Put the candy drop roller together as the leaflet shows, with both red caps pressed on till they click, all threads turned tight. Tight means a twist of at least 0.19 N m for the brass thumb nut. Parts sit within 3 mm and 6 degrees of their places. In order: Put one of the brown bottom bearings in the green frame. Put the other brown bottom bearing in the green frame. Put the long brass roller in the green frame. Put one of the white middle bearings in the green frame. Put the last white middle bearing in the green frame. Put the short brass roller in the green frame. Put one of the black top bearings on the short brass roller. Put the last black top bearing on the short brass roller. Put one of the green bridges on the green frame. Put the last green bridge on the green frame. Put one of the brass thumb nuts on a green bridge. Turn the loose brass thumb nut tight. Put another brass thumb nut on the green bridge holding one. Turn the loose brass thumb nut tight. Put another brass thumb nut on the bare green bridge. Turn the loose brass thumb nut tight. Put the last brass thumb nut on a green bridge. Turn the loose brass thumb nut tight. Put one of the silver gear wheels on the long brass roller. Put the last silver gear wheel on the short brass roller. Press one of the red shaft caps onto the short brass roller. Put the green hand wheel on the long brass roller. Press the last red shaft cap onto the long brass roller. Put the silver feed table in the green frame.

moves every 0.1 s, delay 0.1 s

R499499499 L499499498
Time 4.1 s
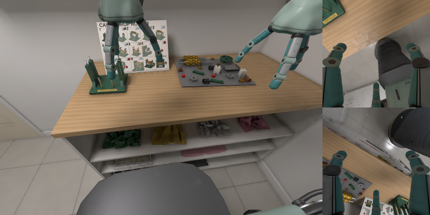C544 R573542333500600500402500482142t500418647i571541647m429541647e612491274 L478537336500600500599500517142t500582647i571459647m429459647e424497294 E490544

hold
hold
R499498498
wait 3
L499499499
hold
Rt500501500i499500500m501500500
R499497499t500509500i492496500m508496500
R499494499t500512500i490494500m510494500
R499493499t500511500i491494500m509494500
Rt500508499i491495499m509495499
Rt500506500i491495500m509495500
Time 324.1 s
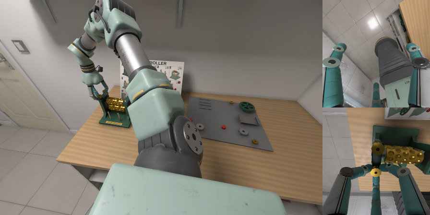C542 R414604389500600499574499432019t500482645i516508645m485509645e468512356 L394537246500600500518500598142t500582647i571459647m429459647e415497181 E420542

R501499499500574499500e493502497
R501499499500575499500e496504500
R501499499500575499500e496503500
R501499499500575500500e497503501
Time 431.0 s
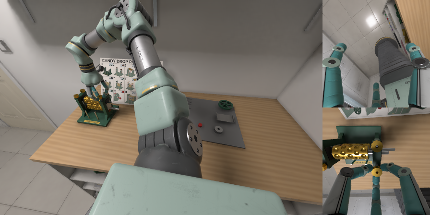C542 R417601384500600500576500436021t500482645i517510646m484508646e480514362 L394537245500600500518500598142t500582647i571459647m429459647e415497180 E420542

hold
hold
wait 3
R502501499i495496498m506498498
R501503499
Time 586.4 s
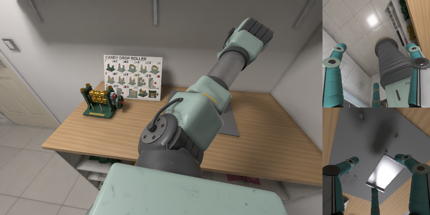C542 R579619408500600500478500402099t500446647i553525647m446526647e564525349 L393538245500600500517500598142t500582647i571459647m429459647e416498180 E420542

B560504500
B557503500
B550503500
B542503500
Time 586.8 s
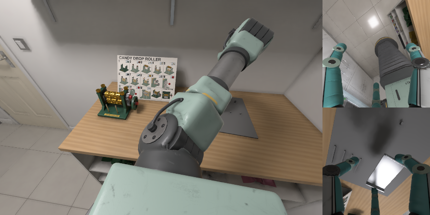C542 R580619408500600500478500402099t500446647i553525647m446526647e565525349 L393538245501600500517500598142t500582647i571459647m429459647e417498180 E420542

B532502500
B520501500
hold
hold
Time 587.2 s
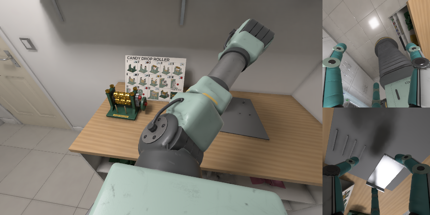C542 R581619408501600500478500402099t500446647i553525647m446526647e564525349 L394538245501600500518500598142t500582647i571459647m429459647e417497180 E420542

hold
hold
hold
hold
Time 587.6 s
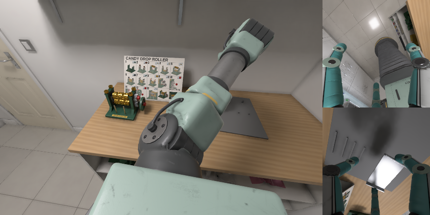C542 R579619408500600500478500402099t500446647i553525647m446526647e561525349 L393537245500600500518500598142t500582647i571459647m429459647e413497180 E420542

hold
hold
hold
hold
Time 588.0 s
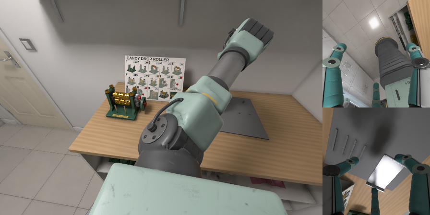C542 R580619408500600500478500402099t500446647i553525647m446526647e562525349 L393538245501600500518500598142t500582647i571459647m429459647e414498180 E420542

hold
hold
hold
hold
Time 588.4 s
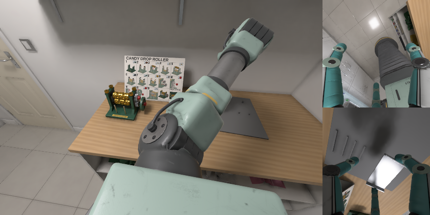C542 R580619408500600500478500402099t500446647i553525647m446526647e561525349 L393538245500600500518500598142t500582647i571459647m429459647e414498180 E420542

hold
hold
R495497498500496500500
R486495496500491500500
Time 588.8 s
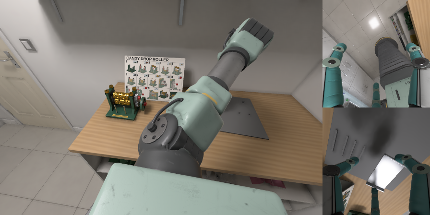C542 R580619408500600500478500402099t500446647i553525647m446526647e562525349 L393538245500600500518500598142t500582647i571459647m429459647e414498180 E420542

R471491494500481500500
R458487492500473500500
R447484491500466500500
R441483490499463501500
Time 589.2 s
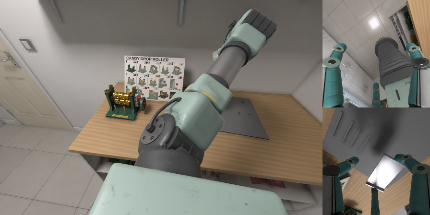C542 R570617406500600500499500400099t500446647i553525647m446526647e560520348 L393538245500600500518500598142t500582647i571459647m429459647e414498180 E420542

R438483490499461501500
R438482490499461501500
R438482490499460501500
R438482490499461501500
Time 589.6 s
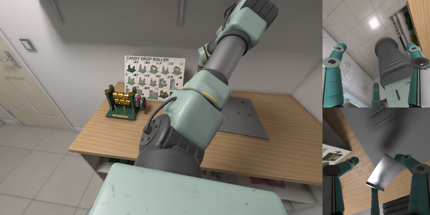C542 R548611403500600500546499411099t500446647i553525647m446526647e554510347 L393538245500600500518500598142t500582647i571459647m429459647e414498180 E420542

R438482490499461501500
R438482489500461501500
R438482489500460501500
R438482489500460502500e485494506
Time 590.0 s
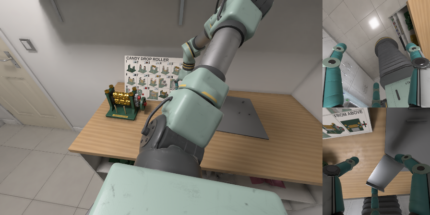C542 R530606401500600499576499435099t500446647i553525647m446526647e549506347 L393538245500600500518500598142t500582647i571459647m429459647e414497180 E420542

R438483490499461502500e484497508
R438483490499461502500e483499510
R438483490499461501500e479500512
R438482490500460501500
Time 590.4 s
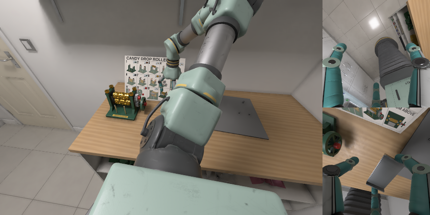C542 R508601397499600498598500479099t500446647i553525647m446526647e542503349 L393538245500600500518500598142t500582647i571459647m429459647e414497180 E420542

R438482489500460501500
R438482489500461502500
R438482489499461502500
R438482490499461502500
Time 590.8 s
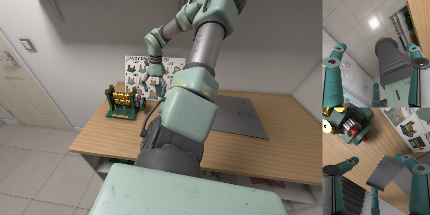C542 R490596395499600498598501518099t500446647i553525647m446526647e537503352 L393538245500600500518500598142t500582647i571459647m429459647e414497180 E420542

R438482490500461502500
R438482490500461502500
R438482489500460502500
R438482489500460502500
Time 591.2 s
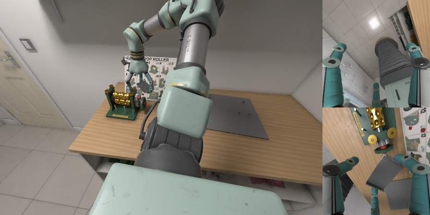C542 R467590391499600497578503563099t500446647i553525647m446526647e524505358 L394538245500600500518500598142t500582647i571459647m429459647e415497180 E420542

R438483489500460502500
R439484490500461502500
R443489490500461502500
R449497491500463502500
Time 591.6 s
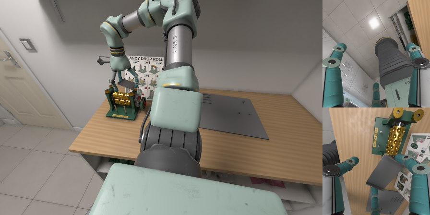C542 R450586389499600496548503588099t500446647i553525647m446526647e514506361 L394538245500600500518500598142t500582647i571459647m429459647e415497180 E420542

R460514492500472502500
R471530494500483502500
R484538496500492501500
R493537498500497501500
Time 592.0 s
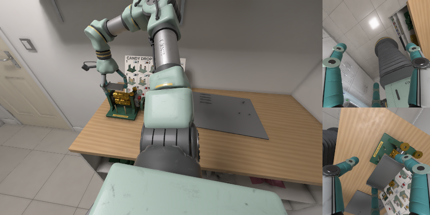C542 R437591387499600496520504598099t500446647i553525647m446526647e501509363 L394538245500600500518500598142t500582647i571459647m429459647e415497180 E420542

R499524498
R501512498
hold
hold
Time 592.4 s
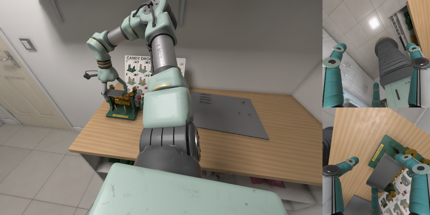C542 R435599386499600496518505598099t500446647i553525647m446526647e498515366 L394538245500600500518500598142t500582647i571459647m429459647e415497180 E420542

hold
hold
hold
R502506499499500501500
R502514499
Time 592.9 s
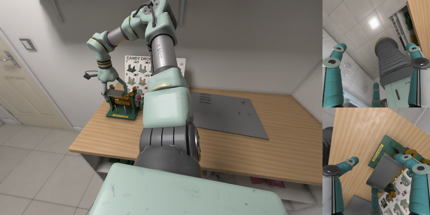C542 R435599386499600496518504598099t500446647i553525647m446526647e499515366 L394538245500600500518500598142t500582647i571459647m429459647e415497180 E420542

R502522498498500501500
R502525498
R501526498
R502526499
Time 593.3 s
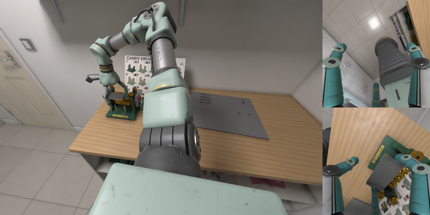C542 R435605386498600494518506598099t500446647i553525647m446526647e498519368 L394538245500600500518500598142t500582647i571459647m429459647e415497180 E420542

R502524499
R502521498
R501514498
hold
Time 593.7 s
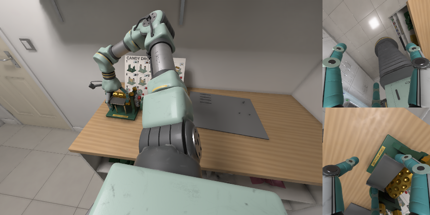C542 R436614386498600494518507598099t500446647i553525647m446526647e497523369 L394538245500600500518500598142t500582647i571459647m429459647e415497180 E420542

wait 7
R502497499
hold
hold
hold
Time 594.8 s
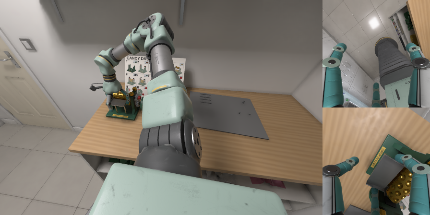C542 R436616386498600494518507598099t500446647i553525647m446526647e497524370 L394538245500600500518500598142t500582647i571459647m429459647e415497180 E420542

R501500498501500500500
R501503498
R501505498502500500500
R501506498502499500500
hold
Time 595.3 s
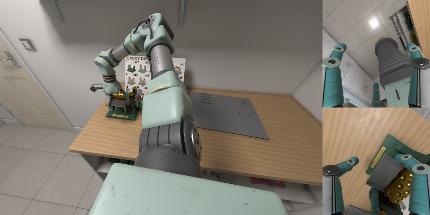C542 R435617386498600494518506598099t500446647i553525647m446526647e496525370 L394538245500600500518500598142t500582647i571459647m429459647e415497180 E420542

hold
hold
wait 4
R502501498
R502503498
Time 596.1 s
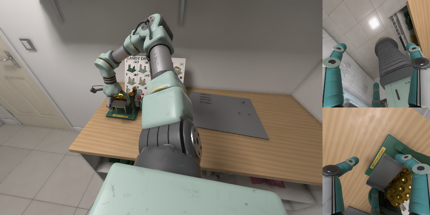C542 R435618386498600496517505598099t500446647i553525647m446526647e496525370 L394538245500600500518500598142t500582647i571459647m429459647e415497180 E420542

R502506498
R501506499
R501504499
hold
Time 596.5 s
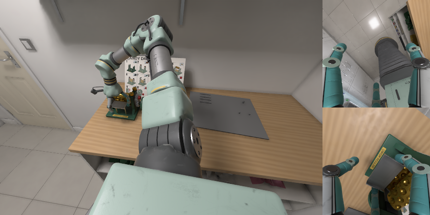C542 R436620386498600496517505598099t500446647i553525647m446526647e496526370 L394538245500600500518500598142t500582647i571459647m429459647e415497180 E420542

hold
hold
Rt500499500i487496500m514496500
Rt500493500i496501501m505501501
Rt500486500i505507501m496506501
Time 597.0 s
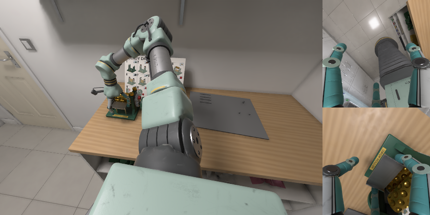C542 R435621386498600496517505598099t500446647i553525647m446526647e496526370 L394538245500600500518500598142t500582647i571459647m429459647e415497180 E420542

Rt500486499i508509500m493508500
Ri508509499m493509499
Rt500496499i504505499m496505499
hold
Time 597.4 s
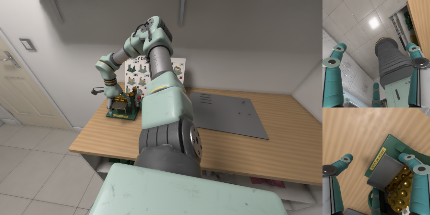C542 R435621386498600496517505598121t500431647i560533647m440533647e496526370 L394538245500600500518500598142t500582647i571459647m429459647e415497180 E420542

hold
hold
hold
R501495498
R501488498
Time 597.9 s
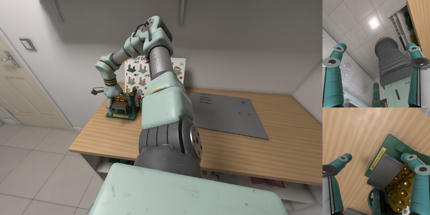C542 R435621386498600496517505598124t500430646i561535647m439535646e496526370 L394538245500600500518500598142t500582647i571459647m429459647e415497180 E420542

R501479498
R502469499
R502460499
R502452498
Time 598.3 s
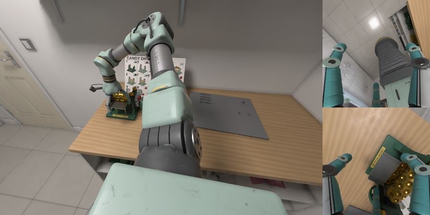C542 R436615386498600496517505598124t500430646i561535647m439535646e497524369 L394538245500600500518500598142t500582647i571459647m429459647e415497180 E420542

R503447495
R505446489
R510447480
R514449469
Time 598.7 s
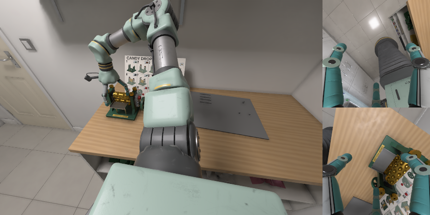C542 R436599385498600496517504598124t500430646i561535647m439535646e500515366 L394538245500600500518500598142t500582647i571459647m429459647e415497180 E420542

R518451461
R520454455
R521456454
R521458454500501499500
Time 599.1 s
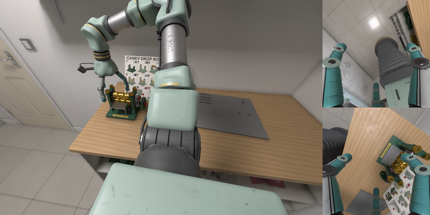C542 R441584373497600496517504598124t500430646i561535647m439535646e508505361 L394538245500600500518500598142t500582647i571459647m429459647e415497180 E420542

R518463459
R515470467
R510480478
R506488488
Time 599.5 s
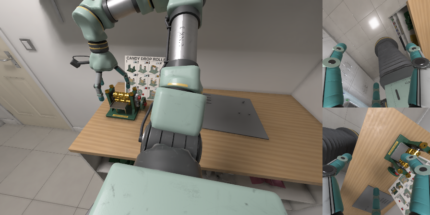C542 R447573361498600497518504598124t500430646i561535647m439535646e515497354 L394538246500600500518500598142t500582647i571459647m429459647e415497181 E420542

hold
hold
R501499498
hold
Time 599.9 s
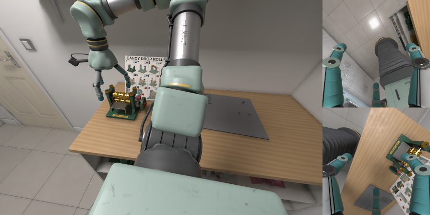C542 R447571359498600496518504598124t500430646i561535647m439535646e517495353 L394538246500600500518500598142t500582647i571459647m429459647e415497181 E420542

hold
hold
hold
hold
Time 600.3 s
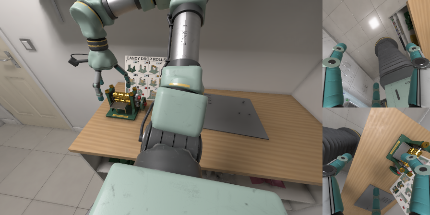C542 R447571359498600496518504598124t500430646i561535647m439535646e517495353 L394538246500600500518500598142t500582647i571459647m429459647e415497181 E420542

hold
hold
hold
hold
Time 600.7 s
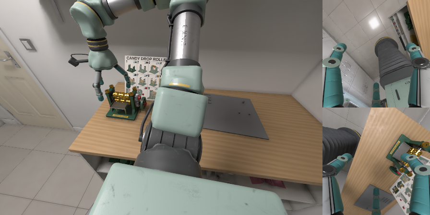C542 R447571359498600496518504598124t500430646i561535647m439535646e517495353 L394538246500600500518500598142t500582647i571459647m429459647e415497180 E420542

hold
hold
hold
hold
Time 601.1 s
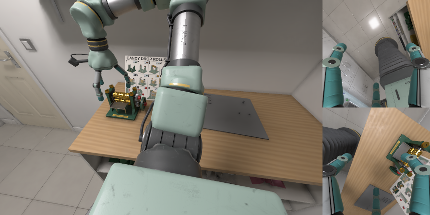C542 R447571359498600496518504598124t500430646i561535647m439535646e517495353 L394538246500600500518500598142t500582647i571459647m429459647e415497180 E420542

done
